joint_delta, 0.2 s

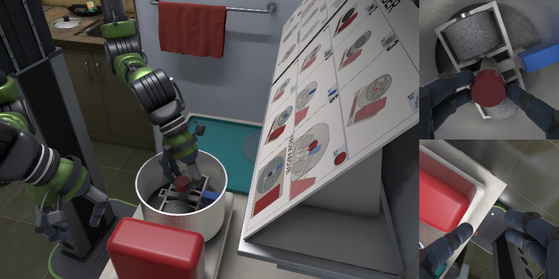R joints 38 -4 127 43 -110 118, 386 -368 1082, 0 0 -100, -71 -71 0, 35, tips 0 -27 145, 12 25 146, -12 25 146. L joints -45 15 91 -16 -70 -155, 484 -140 1009, 0 0 -100, 94 -35 0, 35, tips 0 27 144, 12 -25 146, -12 -25 147. Torso joints 784. Base. Camera 729 -591 1556, -28 72 -63, 93 36 0

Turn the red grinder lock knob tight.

Rt500501500i500500500m500500500 L500503509503489495501t500503500i500497500m500497500
